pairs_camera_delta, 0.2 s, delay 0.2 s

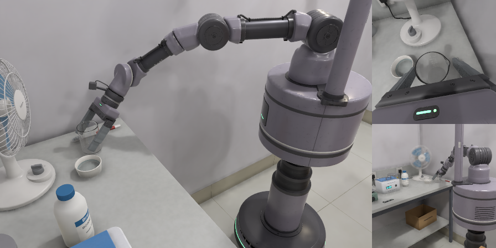R -345 52 1006, -55 83 5, -59 -43 68, 110. Camera 1433, -1 -84 -54

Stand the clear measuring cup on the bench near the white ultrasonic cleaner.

position x=+0 y=+0 z=+0 rotation rx=+0.0 ry=+0.0 rz=+0.1 grip=-55
